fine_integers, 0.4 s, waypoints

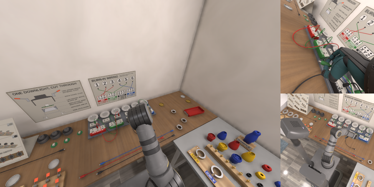R 528 -20 87, 7 16 -98, 80 58 15, 0, tips 14 29 89, 16 46 91, 6 37 54. Base. Camera 20 122 756, 75 -34 -57, -42 -91 0
52793,-2044,8727,-14071,-27809,-2797,7,1358,2900,8941,1578,4613,9118,566,3720,5360,0,0,0

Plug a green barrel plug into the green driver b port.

55531,1397,12678,-10936,-33359,-2628,0,1663,4480,8053,1855,3127,8075,562,3721,5422,13,-6,2
